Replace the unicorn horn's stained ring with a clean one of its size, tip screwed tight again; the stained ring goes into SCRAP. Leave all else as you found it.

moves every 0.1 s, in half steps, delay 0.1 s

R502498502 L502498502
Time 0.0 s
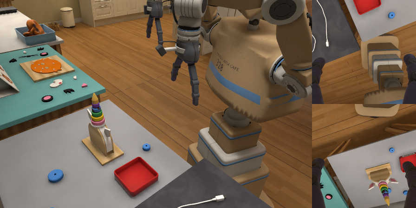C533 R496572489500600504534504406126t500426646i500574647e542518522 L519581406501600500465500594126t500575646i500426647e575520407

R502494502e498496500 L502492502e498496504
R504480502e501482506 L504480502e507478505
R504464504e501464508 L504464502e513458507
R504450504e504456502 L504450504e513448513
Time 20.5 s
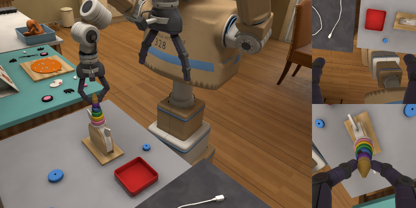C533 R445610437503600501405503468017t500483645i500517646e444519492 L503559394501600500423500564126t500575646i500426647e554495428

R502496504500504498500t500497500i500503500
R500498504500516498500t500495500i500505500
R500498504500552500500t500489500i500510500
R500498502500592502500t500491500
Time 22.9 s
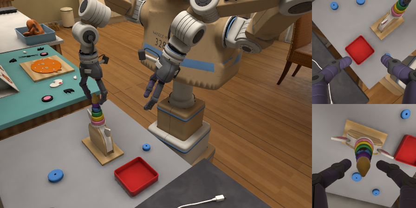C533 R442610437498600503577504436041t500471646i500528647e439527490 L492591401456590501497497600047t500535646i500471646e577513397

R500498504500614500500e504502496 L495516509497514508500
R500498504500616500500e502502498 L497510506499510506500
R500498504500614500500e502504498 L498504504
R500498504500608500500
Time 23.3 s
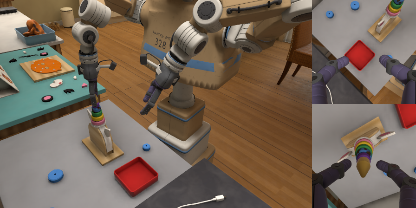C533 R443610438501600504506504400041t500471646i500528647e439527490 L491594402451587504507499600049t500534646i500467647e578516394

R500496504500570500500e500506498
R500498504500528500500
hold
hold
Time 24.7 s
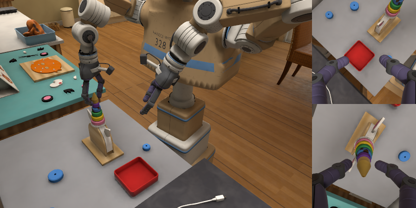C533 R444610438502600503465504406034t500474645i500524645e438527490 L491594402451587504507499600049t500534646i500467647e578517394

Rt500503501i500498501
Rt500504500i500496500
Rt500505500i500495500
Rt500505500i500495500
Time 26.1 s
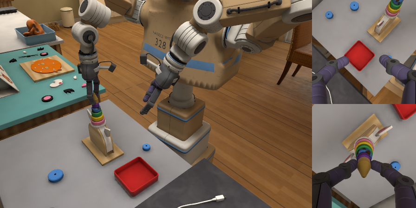C533 R443610438501600504506504400017t500483646i500517646e439526490 L491594402451587504507499600049t500534646i500467647e578517394

R500498504500382500500
R500496504500386500500
R500498504500382498500
R500498504500386498500e504500498
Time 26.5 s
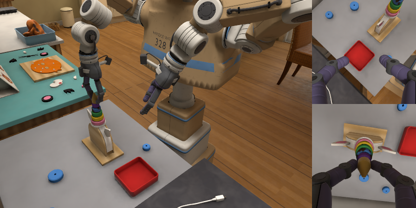C533 R442610437497600503578504438017t500483646i500517646e442521491 L491594402451587504507499600049t500534646i500467647e578517394

R500496504500384500500e502504496
R500498504500384500500e500506496
R500498504500384500500e502504496
R500498504500384500500
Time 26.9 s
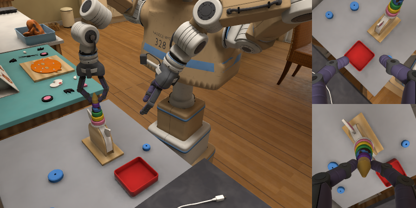C533 R442610436496600501599504516017t500483646i500517646e443521491 L491594402451587504507499600049t500534646i500467647e578517393

R500498504500384500500e502502498
R500496504500382500500e498506498
R500498504500384498500e498508498
R498498504500382498500e502502498
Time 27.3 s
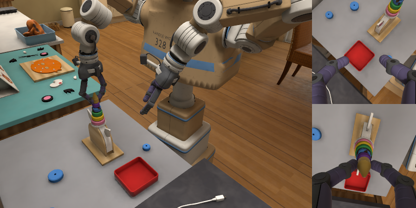C533 R443610435497600498554503584017t500483646i500517646e443520491 L491594402451587504507499600049t500534646i500467647e578517393

R498496504500384500500e502502498
R500496504498382500500e500502498
R500498504500384500500e500504498
R500498504500386500500e502504496
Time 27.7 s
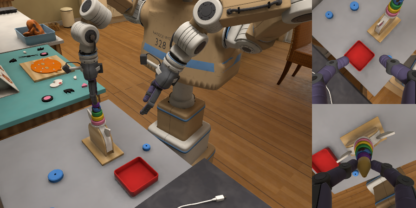C533 R444610435500600496474504597017t500483646i500517646e443520492 L491594402451587504507499600049t500534646i500467647e578517393

R500498504500382500500
R500498504500382498500e502504498
R500496504500382498500e500508496
R500496502500386500500e498506498
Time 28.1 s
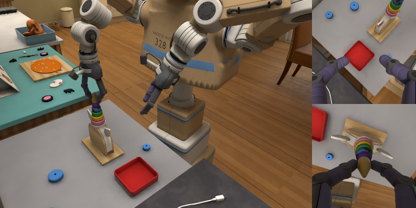C533 R445610436503600498411504545017t500483646i500517646e443520492 L491594402451587504507499600049t500534646i500467647e578517393

R500498502498386500500
R500498504500394500500t500510496i500485494
R501496506500432500500t500503499i500495499
R500496504500480500500t500499500i500501500
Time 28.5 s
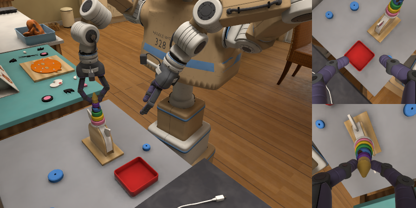C533 R445610437504600501405504470017t500483646i500517646e444519492 L491594402451587504507499600049t500534646i500467647e578517393

R498498502500504500500t500497500i500503500
R500498504500516500500t500495500i500505500
R500498504500552500500t500489500i500511500
R500498504500592500500i500509500
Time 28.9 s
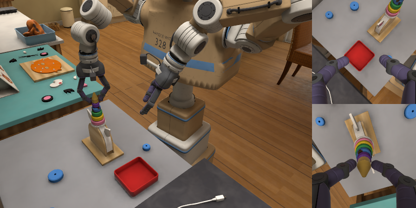C533 R445610437504600501403504475026t500478646i500521646e445518492 L491594402451587504507499600049t500534646i500467647e578517393

R498498504500612500500t500494500
R500498504498616500500t500499500i500502500
R500498504498612500500
R500498504500612500500
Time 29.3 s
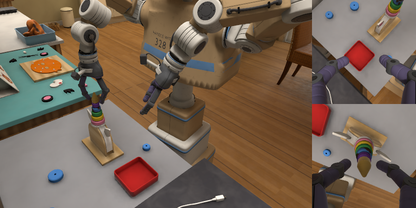C533 R445610436503600498409504542041t500470646i500528646e441522491 L491594402451587504507499600049t500534646i500467647e578517393

R500498504502616500500
R500498502500614502500
R500498504500614502500e501512494
R502498504500616500500e504504496
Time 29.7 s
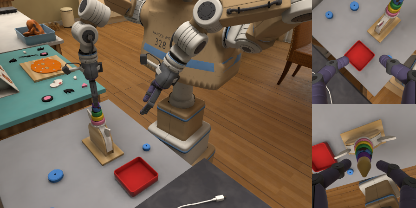C533 R444610435500600496479504598041t500471646i500528646e438526490 L491594402451587504507499600049t500534646i500467647e578517393

R502498504500614500500e506500495
R500498504500614500500e506500495
R500498504500614500500
R500498504500614500500e502506496
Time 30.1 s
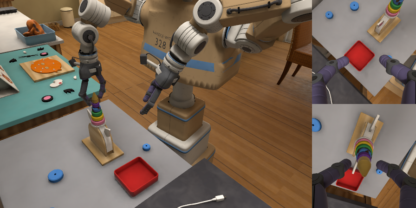C533 R442610435497600498557504582041t500471646i500528646e439526490 L491594402451587504507499600049t500534646i500467647e578517393

R500498504500614500500e504500498
R500498504500612500500e504500498
R501498506500616500500e502504498
R498498504500616500500e504502498
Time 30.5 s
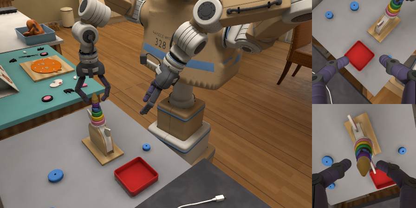C533 R442610436496600501599504514041t500471646i500528646e438527490 L491594402451587504507499600049t500534646i500467647e578517393

R498498504500614500500e502502498
R500498504500616500500e502504496
R500498504500614500500e502504496
R500498504500612500500e504502496
